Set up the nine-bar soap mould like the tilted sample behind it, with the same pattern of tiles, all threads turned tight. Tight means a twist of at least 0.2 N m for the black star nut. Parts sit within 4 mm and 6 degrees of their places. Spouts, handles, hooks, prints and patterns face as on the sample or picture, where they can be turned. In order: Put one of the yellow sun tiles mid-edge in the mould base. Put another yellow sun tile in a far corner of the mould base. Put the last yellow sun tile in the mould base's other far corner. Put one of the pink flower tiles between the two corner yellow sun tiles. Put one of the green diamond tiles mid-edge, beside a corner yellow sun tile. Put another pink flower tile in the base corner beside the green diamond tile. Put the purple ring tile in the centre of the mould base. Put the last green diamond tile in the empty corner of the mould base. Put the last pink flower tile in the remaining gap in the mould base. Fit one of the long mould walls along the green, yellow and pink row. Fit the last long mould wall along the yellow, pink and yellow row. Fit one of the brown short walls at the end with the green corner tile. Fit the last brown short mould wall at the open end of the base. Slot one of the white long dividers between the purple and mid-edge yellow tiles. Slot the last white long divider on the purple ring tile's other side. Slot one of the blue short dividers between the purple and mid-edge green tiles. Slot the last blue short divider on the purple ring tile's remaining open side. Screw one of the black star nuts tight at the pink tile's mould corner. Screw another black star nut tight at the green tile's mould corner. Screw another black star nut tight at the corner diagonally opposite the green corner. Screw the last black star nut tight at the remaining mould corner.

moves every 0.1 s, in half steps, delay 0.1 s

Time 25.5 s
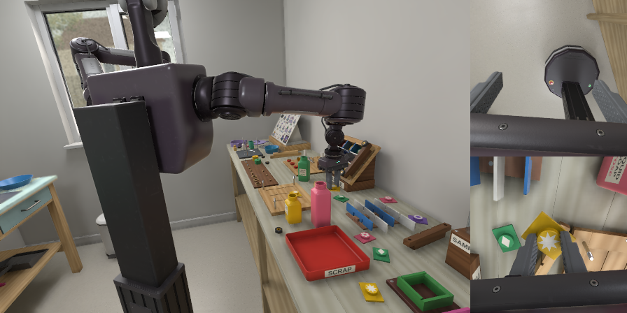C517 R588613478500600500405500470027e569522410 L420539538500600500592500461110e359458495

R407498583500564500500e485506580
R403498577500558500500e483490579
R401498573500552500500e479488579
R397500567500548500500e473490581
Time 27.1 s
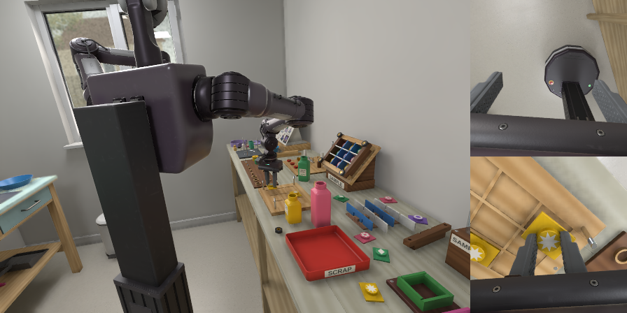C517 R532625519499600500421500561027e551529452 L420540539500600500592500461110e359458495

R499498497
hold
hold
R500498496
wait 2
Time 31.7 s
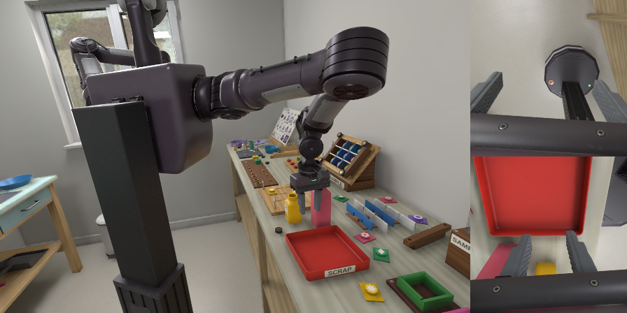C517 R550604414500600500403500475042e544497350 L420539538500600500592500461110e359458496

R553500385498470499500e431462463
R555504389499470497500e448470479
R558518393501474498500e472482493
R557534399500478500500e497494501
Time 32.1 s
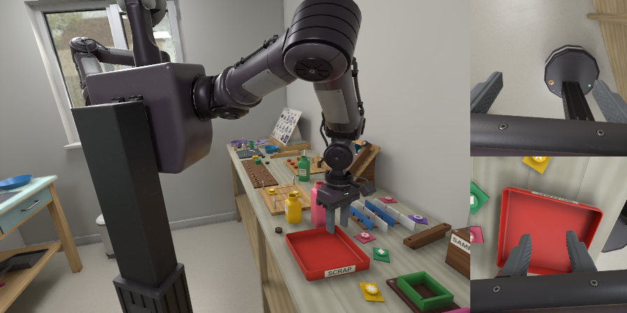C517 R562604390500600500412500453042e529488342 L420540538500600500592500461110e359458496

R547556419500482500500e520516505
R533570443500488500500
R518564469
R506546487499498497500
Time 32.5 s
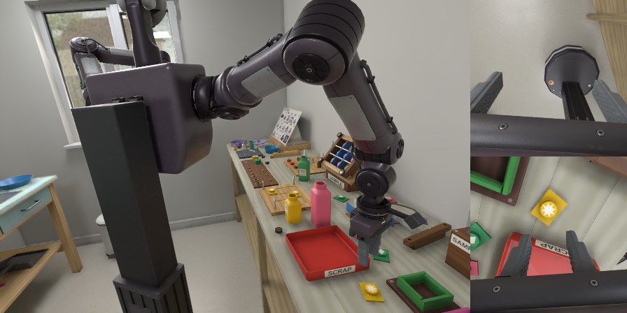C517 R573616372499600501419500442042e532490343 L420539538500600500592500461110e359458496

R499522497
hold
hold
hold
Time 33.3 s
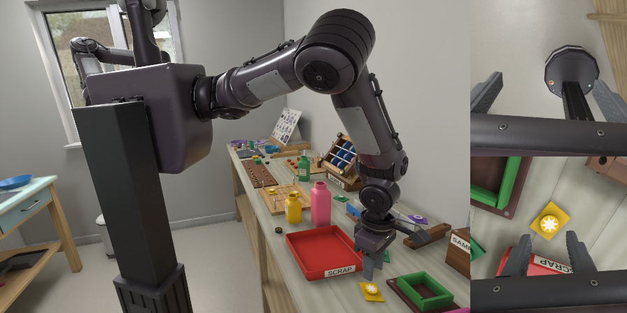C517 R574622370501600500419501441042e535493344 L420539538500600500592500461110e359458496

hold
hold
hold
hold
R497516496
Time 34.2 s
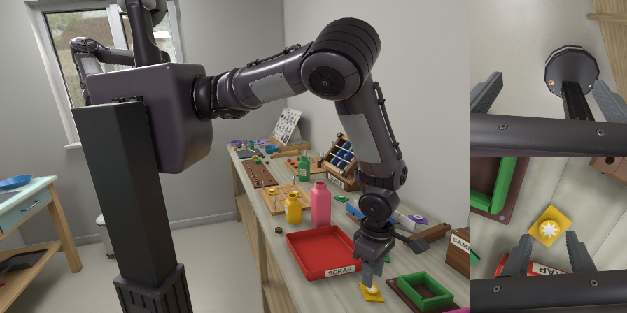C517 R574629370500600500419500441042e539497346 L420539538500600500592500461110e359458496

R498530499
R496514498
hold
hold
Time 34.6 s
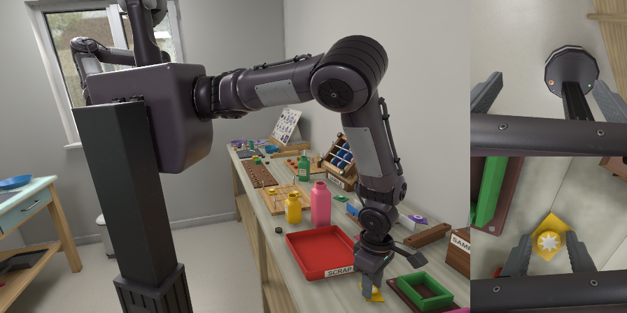C517 R574636370500600500419500441042e542501348 L421539538500600500592500461110e359458496

hold
hold
hold
R498498499500500500482
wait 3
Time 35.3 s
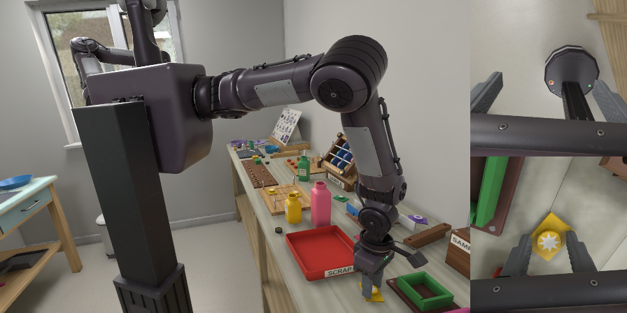C517 R574636370500600500419500441042e542501348 L420539538500600500592500461110e359458496

hold
hold
hold
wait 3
R498478499
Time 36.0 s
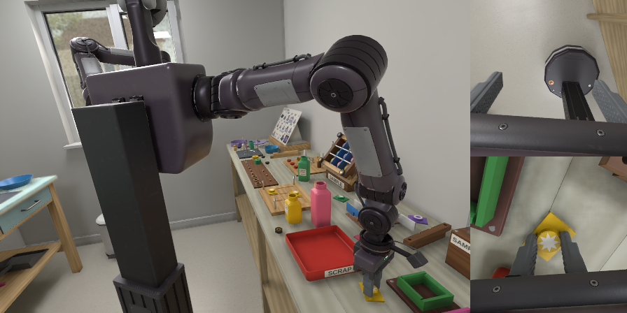C517 R574636370500600500419500441028e542501348 L420539538500600500592500461110e359458496

R498452499
R496422500
R491400504e449448477
R479392519e444448479
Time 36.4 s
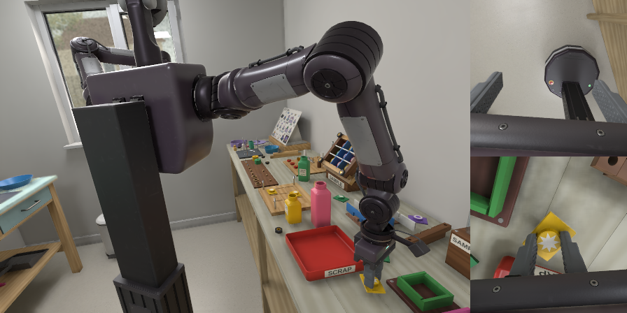C517 R574626370500600500419500441028e537495345 L421539538500600500592500461110e359458496

R467394539500498500500e447452485
R451414563500496500500e462466492
R438442583501494503500
R434468597501492503500
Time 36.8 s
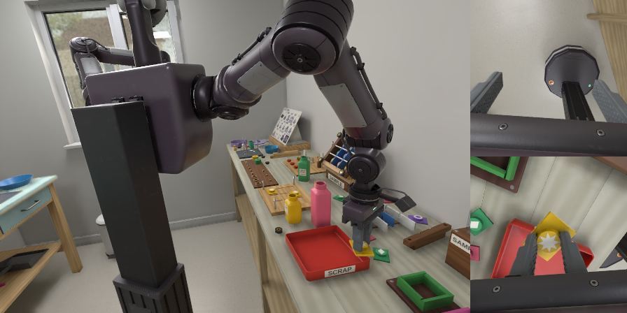C517 R567605378501600500420501440028e526485341 L420539538500600500592500461110e359458496

R435486604500492500500
R437494607500492500500e560530523
R441498609500490500500e580542538
R447500610502490501500e594550558
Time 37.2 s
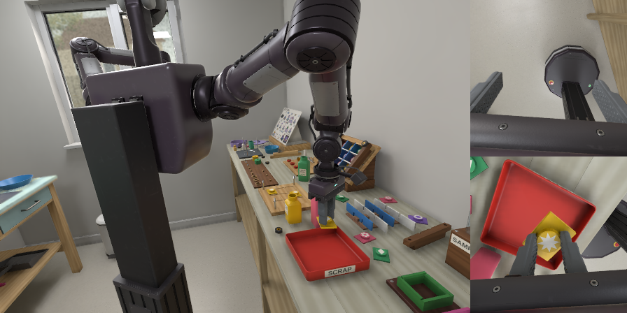C517 R553600401500600500424500435028e533487344 L420540539500600500592500461110e359458496

R453500613502490501500e601556575
R458500615500490500500e605564599
R462500617500490500500
R468498618500490500500
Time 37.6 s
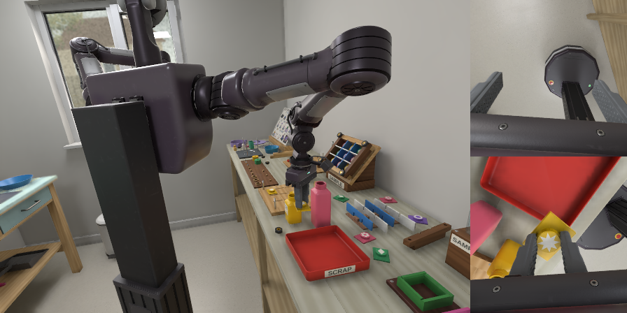C517 R543600426500600500429500429028e554499360 L420540538500600500592500461110e359458496

R473498621500490500500
R478500621502490501500
R480500620502490501500e525540638
R485506620500492500500e514520637
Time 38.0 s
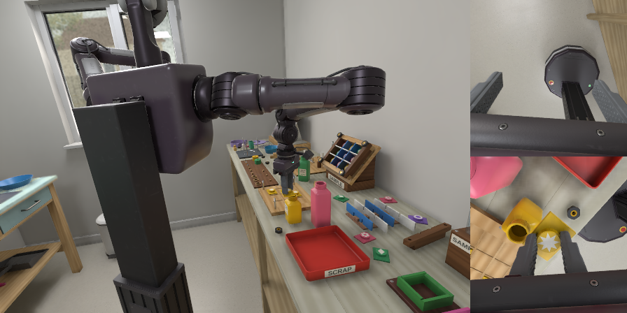C517 R538600453500600500435500424028e568513389 L420540539500600500592500461110e359458496

R492514619501492498500e503498633
R498536611e491498621
R503556597503494499500
R501578561
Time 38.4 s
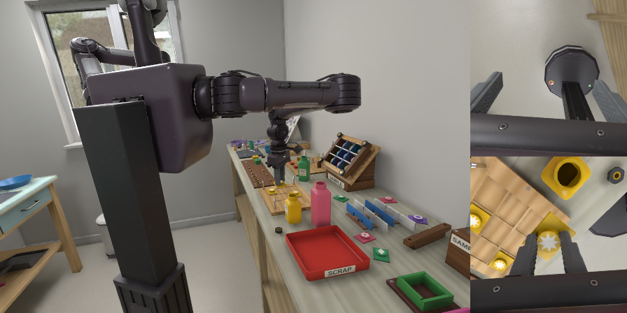C517 R536605479500600499439500421028e569514417 L420540539500600500592500461110e359458496

R499590524
R499574502
R500548496500500500500
R500524496
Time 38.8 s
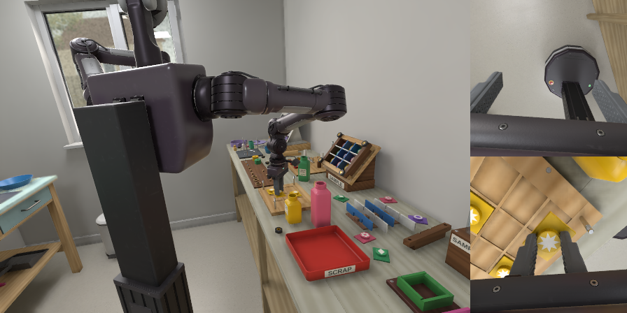C517 R536622488500600500441500420028e566522427 L420540539500600500592500461110e359458495

hold
hold
hold
hold
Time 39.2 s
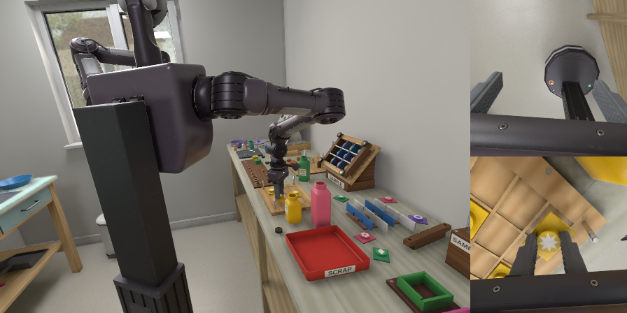C517 R536625488500600500441500420028e565523428 L420540539500600500592500461110e359458495

hold
hold
R498498495
hold
hold
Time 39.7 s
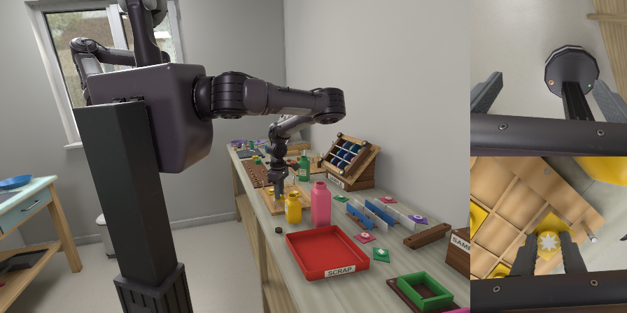C517 R536625487500600500441500420028e565523428 L420540539500600500592500461110e359458495

hold
R500506500
R500516500
R501522498
R499522497
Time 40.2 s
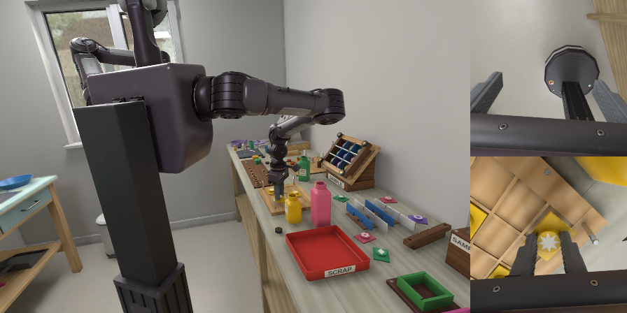C517 R537626488500600500441500420028e565524428 L420540539500600500592500461110e359458495

R499522497
R498520499
R499512497
R499504497
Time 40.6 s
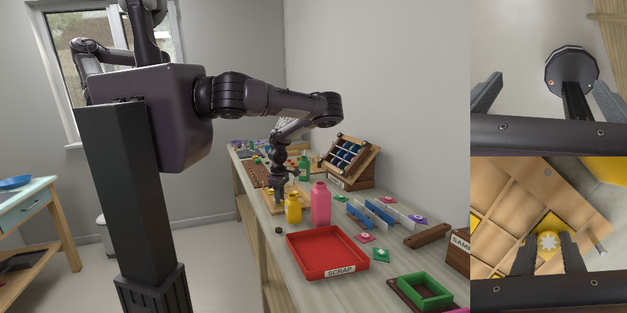C517 R537632488500600500441500420028e564526429 L420540539500600500592500461110e359458495

hold
hold
R499500497500500500514
hold
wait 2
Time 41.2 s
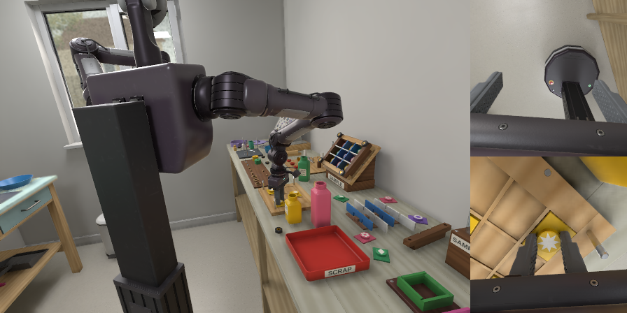C517 R537632487500600500441500420028e564526429 L420540539500600500592500461110e359458496

R498498499
hold
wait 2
R498474499e503484504
R503450499
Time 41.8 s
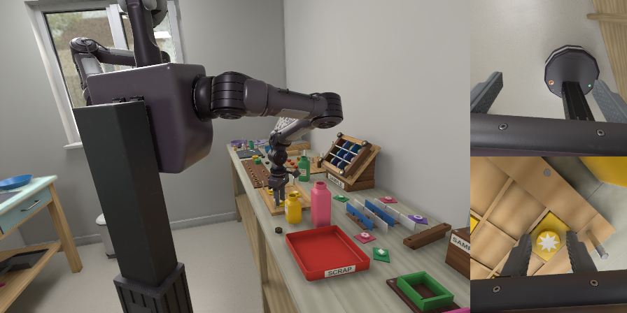C517 R536632487500600500441500420042e564526429 L420540539500600500592500461110e359458495

R519434498500498500500
R540432495500496500500
R577442494500490500500
R610460490500484500500
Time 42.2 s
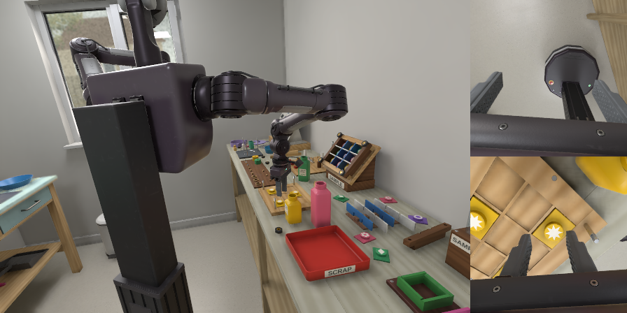C517 R541619487500600500442500419042e567520425 L420540539500600500592500461110e359458496

R623476481500480500500
R625488469500476500500
R620494453500472500500e506484461
R612496437500468500500e505484458
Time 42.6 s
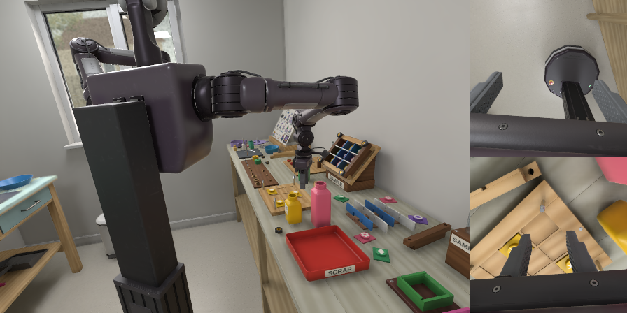C517 R567613484500600500454500411042e569515415 L420540539500600500592500461110e359458496

R598498419501466498500e504486446
R584498403501464498500
R565498392500466500500
R548500381500468500500
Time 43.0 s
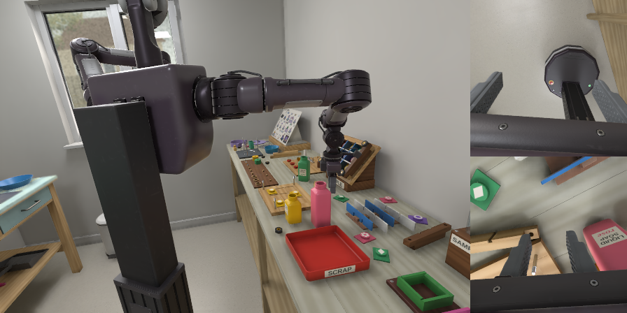C517 R589613467500600500478500402042e570512402 L420540538500600500592500461110e359458495

R531504375500472500500
R519508373500476500500
R506518380500480500500
R497526394501484498500
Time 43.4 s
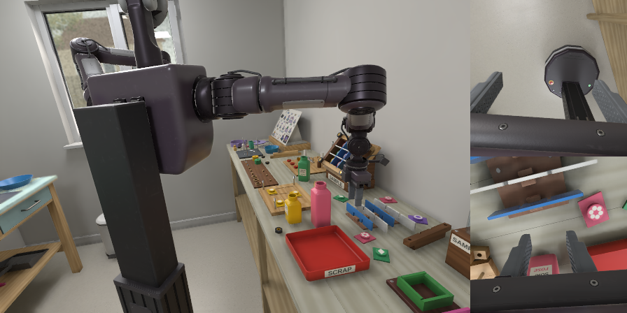C517 R598615440499600500499500400042e566510382 L421539538500600500592500461110e359458495

R494532428
R496530462500496500500
R498518486
hold
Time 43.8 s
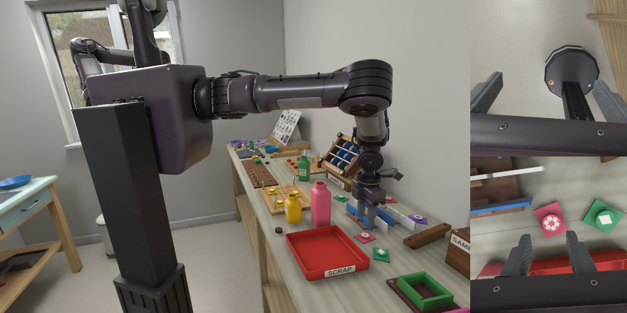C517 R597621423500600500507501400042e563509373 L420539538500600500592500461110e359458496

hold
hold
hold
R496498498
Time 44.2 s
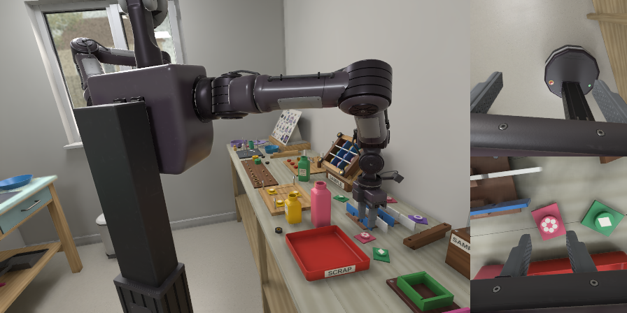C517 R598622423499600500508500400042e563509373 L420540539500600500592500461110e359458495

R496498500
R495500502
hold
hold
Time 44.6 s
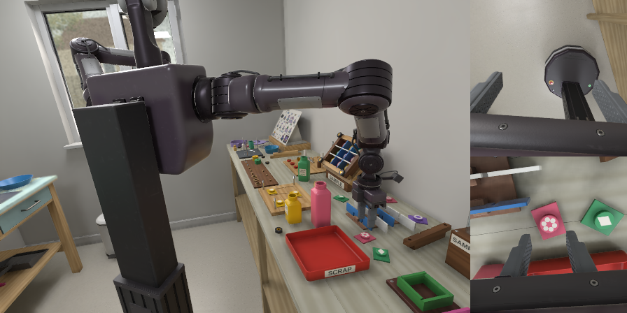C517 R597622423500600500507500400042e563509373 L420539538500600500592500461110e359458496

hold
R497512496
R497530496498500499500
R499546497
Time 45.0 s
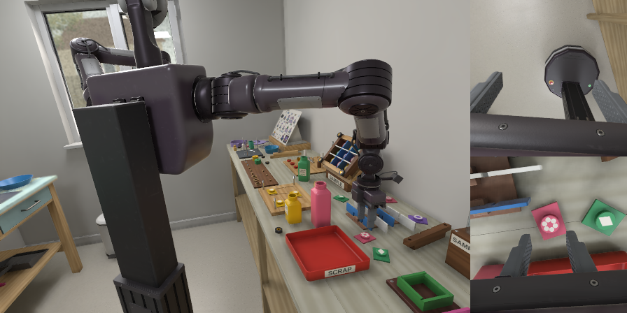C517 R597623423499600500507500400042e563509374 L420539538500600500592500461110e359458495

R500552500
R499542497
R496528498
R496512498
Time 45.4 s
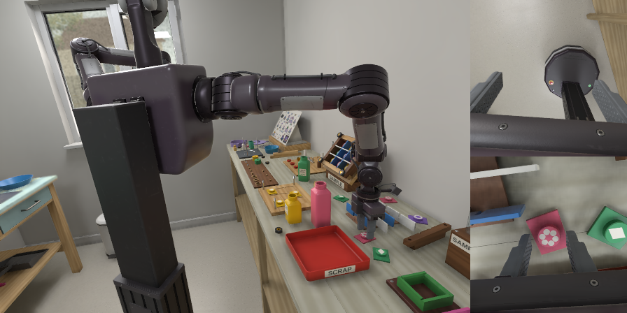C517 R597634423500600499508499400042e566512380 L421540539500600500592500461110e359458495

R496502498
hold
hold
hold
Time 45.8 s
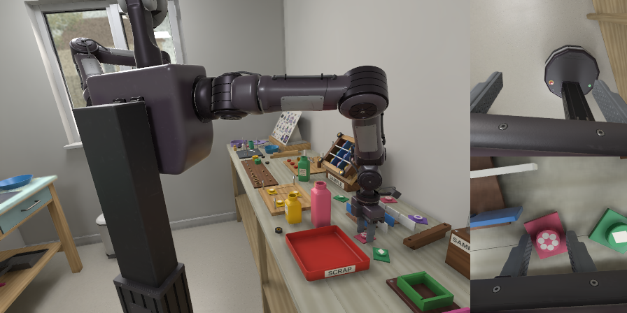C517 R597636423500600500507500400042e566512381 L420539538500600500592500461110e359458495

hold
R500496500
hold
hold
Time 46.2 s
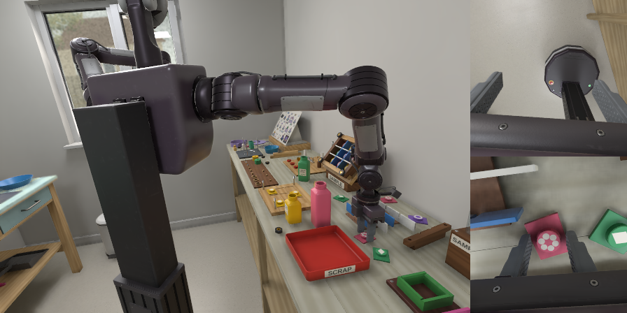C517 R597636423500600500507500400042e566512381 L420540538500600500592500461110e359458495

R498498499
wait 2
R498498499501500498482
hold
R496498498500500500500
hold
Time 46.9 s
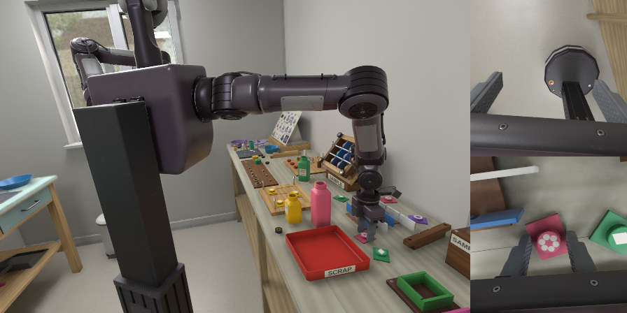C517 R598636423500600500507500400042e566512381 L420539538500600500592500461110e359458495

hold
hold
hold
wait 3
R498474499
